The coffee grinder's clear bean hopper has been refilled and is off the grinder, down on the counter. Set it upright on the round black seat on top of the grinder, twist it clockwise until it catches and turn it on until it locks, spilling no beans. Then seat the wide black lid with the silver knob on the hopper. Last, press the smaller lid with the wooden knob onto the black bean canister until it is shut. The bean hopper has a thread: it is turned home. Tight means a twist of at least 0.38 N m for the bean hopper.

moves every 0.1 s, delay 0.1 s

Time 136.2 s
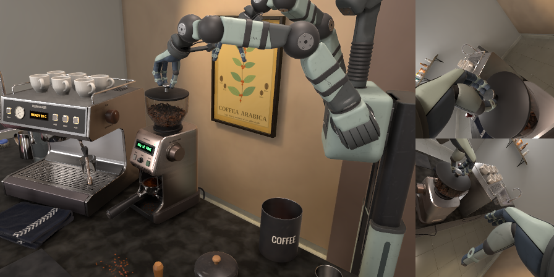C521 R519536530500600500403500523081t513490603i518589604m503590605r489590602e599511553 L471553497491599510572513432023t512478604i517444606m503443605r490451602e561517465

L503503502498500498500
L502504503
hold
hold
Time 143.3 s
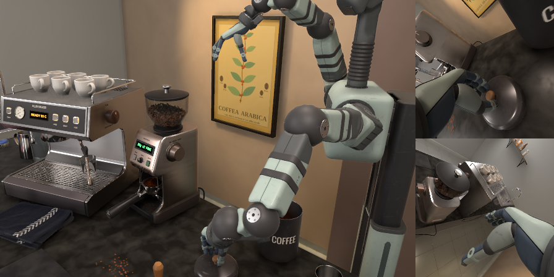C521 R520536530500600500403500523081t513490603i518589604m503590605r489590602e599511553 L510645416498600505529505404029t513481604i517440605m504439605r490439602e556557418

Lt500494500i500505500m500505500r500505500
Li500505500m500505500r500505500
Lt500496500i500505500m500505500r500505500
Lt500500499i500505500m500505500r500505500
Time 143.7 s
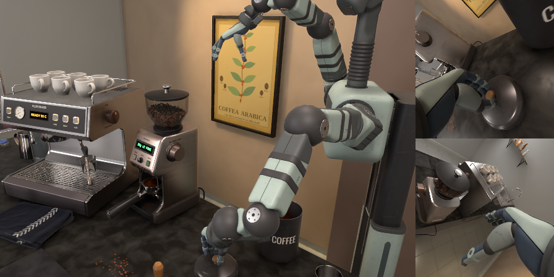C521 R519536530500600500403500523081t513490603i518589604m503590605r489590602e599511553 L510645416498600505529505404018t513476605i517445605m503445605r490445602e556557418

Lt500501500i501500500m500505500r500505500
Lt500495499i500502499m500500499r500505500
Lt501489498i500503499m500500499
Lt501488497i500505499
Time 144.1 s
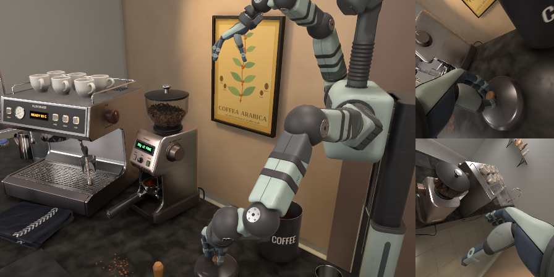C521 R520536530500600500403500523081t513490603i518589604m503590605r489590602e599511553 L510645416498600505529505404016t513477605i518448605m503449606r490451602e556557418

Lt501491498
Lm500503499
Li499506498m500504499
Lt500492498
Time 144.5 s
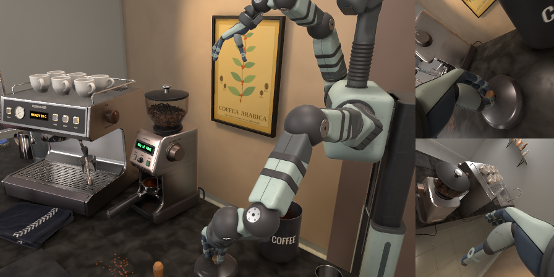C521 R520536530500600500403500523081t513490603i518589604m503590605r489590602e599511553 L510645416498600505529505404014t513473604i518448606m503447605r490453602e556557418

L502498501
L502493501t501491497
L503485502
L507472504t501490497i500506498
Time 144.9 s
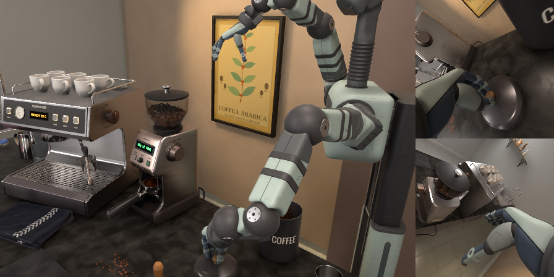C521 R519536530500600500403500523081t513490603i518589604m503590605r489590602e599511553 L510644416498600505529505404013t512474605i518448605m503448605r490453602e556556418

L512460506
L518449509
L524443511t501490497e522452512
L528442513t501489497i499507498e527452514
